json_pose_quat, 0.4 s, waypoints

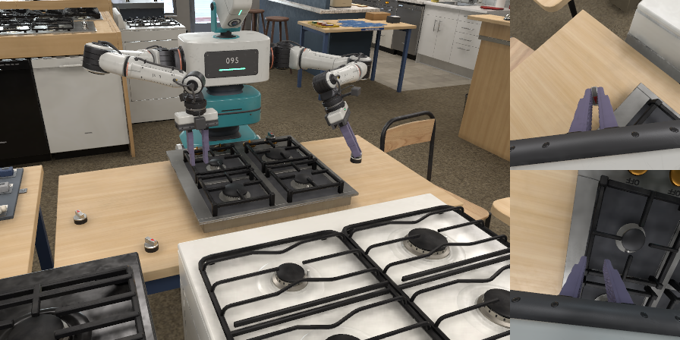R 396 -191 914, 2 1 -100, -9 100 1, 34. L 536 317 935, 31 39 -87, 80 -60 1, 11. Base. Camera 1678 -459 1529, -84 30 -45, 33 94 2
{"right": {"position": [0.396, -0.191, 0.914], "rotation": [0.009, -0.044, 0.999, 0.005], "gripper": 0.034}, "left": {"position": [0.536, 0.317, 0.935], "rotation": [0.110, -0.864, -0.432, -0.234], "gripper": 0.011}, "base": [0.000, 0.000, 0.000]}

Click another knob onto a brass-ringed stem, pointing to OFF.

{"right": {"position": [0.419, -0.308, 0.908], "rotation": [0.033, -0.098, 0.995, 0.004]}, "left": {"position": [0.446, 0.255, 0.937], "rotation": [0.173, -0.710, -0.656, -0.189], "gripper": 0.000}}
